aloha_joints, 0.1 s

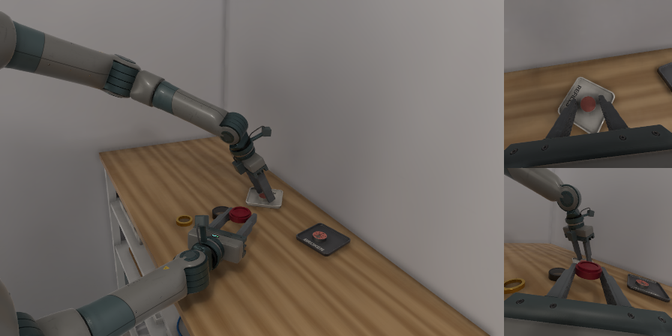R joints 5 -8 -20 83 -102 22 -84, 646 128 885, 74 67 -4, 67 -74 0, 56. L joints 66 34 -90 70 51 -52 -125, 802 288 844, 47 3 -88, 6 -100 0, 54. Torso joints 830. Base. Camera 255 -688 1433, 41 81 -41, 90 -43 5
[1.157, 0.592, -1.579, 1.229, 0.893, -0.906, -2.190, 0.42, 0.089, -0.138, -0.351, 1.448, -1.782, 0.377, -1.463, 0.44, 0.830, 0.000, 0.000, 0.000]

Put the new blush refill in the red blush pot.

[1.158, 0.592, -1.578, 1.226, 0.898, -0.905, -2.194, 0.40, 0.089, -0.138, -0.351, 1.448, -1.781, 0.377, -1.464, 0.36, 0.830, 0.000, 0.000, 0.000]
